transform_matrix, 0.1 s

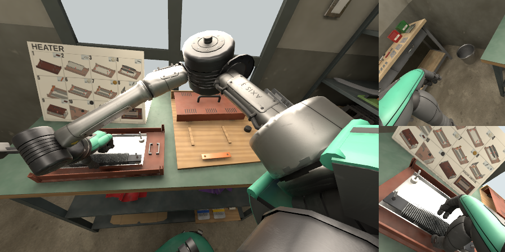R 483 21 46, 4 0 -100, 88 -48 3, 43, tips 15 17 124, 24 75 126, 6 75 126, -10 42 57, -22 41 51. L 378 424 166, -1 0 -100, -85 -52 1, 96, tips 15 12 123, 21 -106 124, 4 -106 125, -13 -107 122, -28 -104 102. Base. Head -35 37. Camera 141 -50 446, 55 -46 -70, -57 -82 9
right matrix: 0.480 0.876 0.036 0.483 0.877 -0.481 0.000 0.021 0.017 0.031 -0.999 0.046; gripper: 0.043; thumb: 0.015 0.017 0.124; index: 0.024 0.075 0.126; middle: 0.006 0.075 0.126; ring: -0.010 0.042 0.057; little: -0.022 0.041 0.051
left matrix: 0.524 -0.852 -0.012 0.378 -0.852 -0.524 0.004 0.424 -0.010 0.008 -1.000 0.166; gripper: 0.096; thumb: 0.015 0.012 0.123; index: 0.021 -0.106 0.124; middle: 0.004 -0.106 0.125; ring: -0.013 -0.107 0.122; little: -0.028 -0.104 0.102
base: 0.000 0.000 0.000
head: -0.614 0.643

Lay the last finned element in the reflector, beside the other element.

right matrix: 0.484 0.874 0.033 0.480 0.875 -0.485 -0.004 0.003 0.012 0.031 -0.999 0.078; thumb: 0.015 0.018 0.124; index: 0.024 0.076 0.126; ring: -0.010 0.041 0.063; little: -0.021 0.040 0.056
left matrix: 0.524 -0.852 -0.012 0.377 -0.852 -0.524 0.004 0.424 -0.010 0.008 -1.000 0.166
